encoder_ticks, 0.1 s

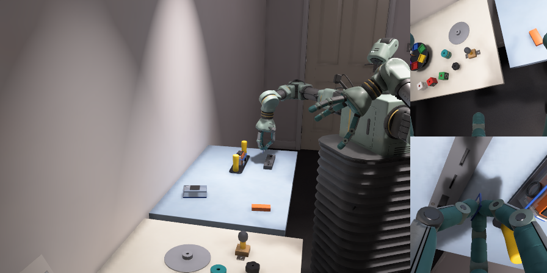R joints 101 89 -103 131 -130 105 -140, 325 -429 882, 7 -5 -100, 86 -50 9, 1, tips 0 -10 147, 6 4 147, -7 5 147. L joints 100 64 -45 140 -129 117 -72, 412 245 1177, 74 -23 -63, -31 -95 -2, 142, tips 0 82 147, 71 -41 147, -71 -41 147. Torso joints 303. Base. Camera 1034 1256 1483, -23 -93 -29, -97 24 -1
3194,3056,876,3538,574,3244,451,1,0,-10,147,6,4,147,-7,5,147,3182,2776,1534,3637,577,3379,1224,142,0,82,147,71,-41,147,-71,-41,147,303,0,0,2048

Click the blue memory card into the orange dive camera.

3194,3041,886,3578,446,3232,518,0,0,-4,144,1,-1,144,-2,1,144,3182,2776,1535,3637,577,3380,1225,142,0,82,147,71,-41,147,-71,-41,147,303,0,0,2048
